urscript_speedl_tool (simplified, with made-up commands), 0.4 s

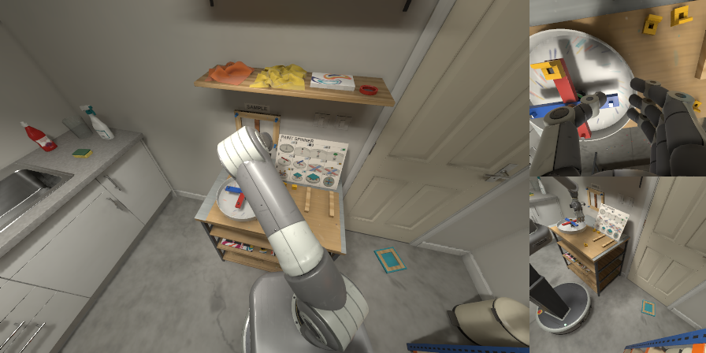R -4 769 640, 4 100 -3, 91 -4 -41, 38, tips 0 -32 176, 30 29 178, 0 30 178, -30 29 178. Base. Camera 1759, 0 74 67, 100 0 0

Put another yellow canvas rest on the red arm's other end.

speedl(in_tool([-0.066, 0.220, 0.072, 0.05, -0.01, 0.27]), a=5)
rq_move(192)
set_thumb([0.000, 0.000, 0.000])
set_index([0.000, 0.000, 0.000])
set_middle([0.000, 0.000, 0.000])
set_ring([0.000, 0.000, 0.000])
set_base([0.000, 0.000, 0.000])
